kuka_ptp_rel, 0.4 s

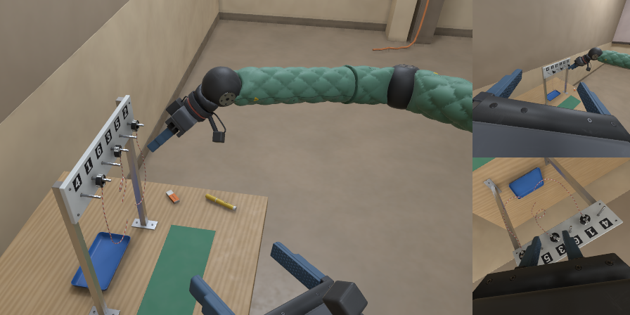R joints 68 50 -61 91 -117 54 -136, 995 -308 457, 69 29 -66, -7 94 34, 43. L joints 69 65 -59 139 28 -39 -134, 680 143 670, 80 -60 -7, -60 -76 -26, 110. Torso joints 887. Camera 618 432 1077, 19 -75 -63, -97 -25 0

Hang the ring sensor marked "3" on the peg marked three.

R: PTP_REL {A1 -0.42, A2 3.58, A3 0.73, A4 5.47, A5 0.25, A6 1.30, A7 2.33}
L: PTP_REL {A1 0.02, A2 -0.16, A3 -0.10, A4 -0.22, A5 0.04, A6 0.08, A7 -0.11}
